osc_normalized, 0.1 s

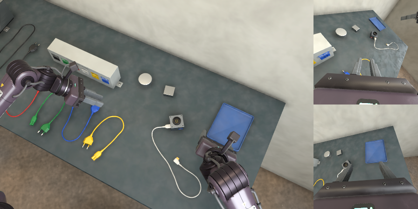R 566 -205 170, 67 12 -73, -3 -98 -19, 80. L 555 226 130, 24 -73 -64, -76 -55 34, 24. Camera 187 -193 1160, 38 20 -90, 41 -91 -3

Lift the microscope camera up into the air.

[0.030, 0.074, -0.029, 0.013, 0.042, -0.115, -0.45, 0.003, -0.030, 0.010, -0.009, 0.055, 0.028, 0.57]
